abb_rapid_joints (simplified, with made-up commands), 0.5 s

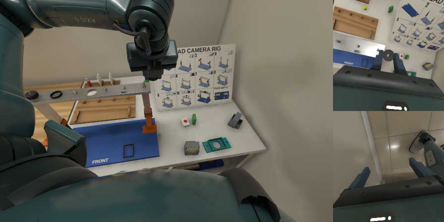R joints 18 38 -109 54 -158 15 -137, 137 -355 429, 0 -1 -100, -66 75 -1, 110. L joints 114 51 -95 131 -97 103 112, 402 226 1090, 41 29 -87, 58 -81 0, 29. Torso joints 403. Base. Head 26 49. Camera 100 34 1328, 60 29 -75, 44 -90 0
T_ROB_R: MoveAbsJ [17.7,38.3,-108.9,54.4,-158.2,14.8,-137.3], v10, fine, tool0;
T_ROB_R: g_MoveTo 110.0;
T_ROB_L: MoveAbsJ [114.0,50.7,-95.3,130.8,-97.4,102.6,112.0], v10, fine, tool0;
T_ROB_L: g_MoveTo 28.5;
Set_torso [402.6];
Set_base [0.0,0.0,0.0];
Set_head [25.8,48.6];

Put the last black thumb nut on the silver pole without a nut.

T_ROB_L: MoveAbsJ [113.2,58.3,-95.8,134.8,-99.9,102.1,108.3], v80, fine, tool0;
T_ROB_L: g_MoveTo 1.0;
